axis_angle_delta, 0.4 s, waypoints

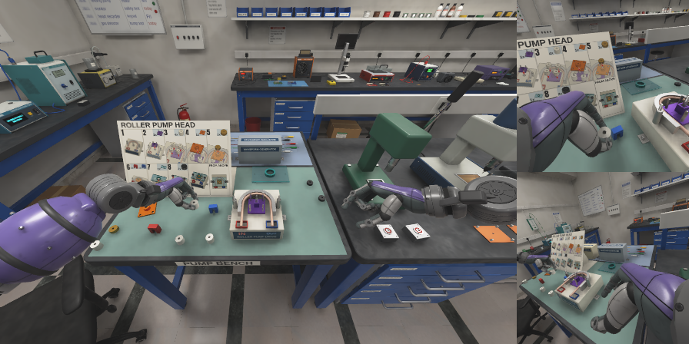R 387 -237 184, -19 68 -71, 96 27 0, 25, tips 15 19 125, 15 75 126, 7 44 74, -10 41 65. L 488 212 102, 1 -47 -89, -100 -2 0, 8, tips 15 -31 124, 16 -63 125, 6 -44 65, -10 -41 57. Base. Head 0 41. Camera 134 0 546, 75 0 -66, 0 -100 0

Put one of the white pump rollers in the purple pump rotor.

right position: 0.0 0.0 0.0; gripper: 2.5; thumb: 0.0 0.0 0.0; index: 0.0 0.0 0.0; middle: 0.0 -0.1 0.0; ring: 0.0 0.0 -0.1
left position: 1.1 -5.3 5.7; rotation: -0.02 0.00 -1.00 16.8; gripper: 0.0; thumb: 0.1 -1.1 -0.3; index: 0.1 1.1 -0.3; middle: 0.0 0.0 -0.1; ring: 0.0 -0.1 -0.1
base: 0.0 0.0 0.0
